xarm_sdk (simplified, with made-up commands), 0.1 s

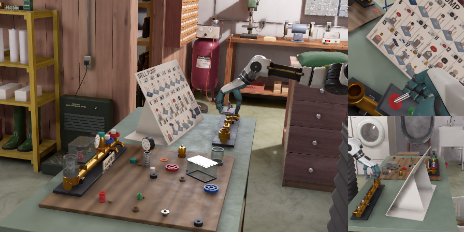R 467 -605 1002, 1 1 -100, 100 -10 0, 49, tips 15 12 125, 20 76 125, 4 76 126, -12 76 122, -27 71 109. Base. Camera 500 1179 1482, 10 -95 -28, -99 -12 4
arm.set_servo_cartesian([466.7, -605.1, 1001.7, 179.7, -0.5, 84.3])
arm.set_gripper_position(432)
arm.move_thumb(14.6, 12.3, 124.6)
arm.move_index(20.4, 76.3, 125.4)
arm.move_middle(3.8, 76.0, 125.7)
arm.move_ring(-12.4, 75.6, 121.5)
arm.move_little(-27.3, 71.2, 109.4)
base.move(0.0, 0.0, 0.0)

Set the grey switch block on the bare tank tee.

arm.set_servo_cartesian([468.4, -602.1, 997.1, 179.8, -0.5, 85.4])
arm.set_gripper_position(304)
arm.move_thumb(16.7, 50.3, 114.6)
arm.move_index(20.1, 55.7, 120.6)
arm.move_middle(3.9, 63.4, 122.3)
arm.move_ring(-12.5, 70.6, 120.8)
arm.move_little(-27.2, 71.1, 109.4)
